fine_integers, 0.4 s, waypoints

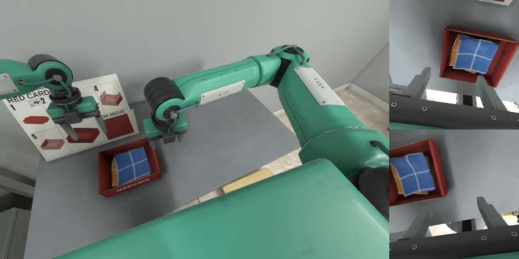R 418 -25 1087, 14 9 -99, 2 -100 -9, 79. L 531 212 1097, -15 6 -99, 4 -100 -7, 79. Base. Head -19 53. Camera 127 -23 1519, 57 -20 -80, -32 -95 0
41846,-2519,108693,-30452,-238,-2165,7871,53073,21246,109718,-30650,-663,2354,7923,0,0,0,-3299,9182

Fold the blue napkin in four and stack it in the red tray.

41988,-9491,110599,-30797,-117,-1900,8912,50156,28462,111633,-30846,-533,2391,8822,-3,2,-4,-3327,9185
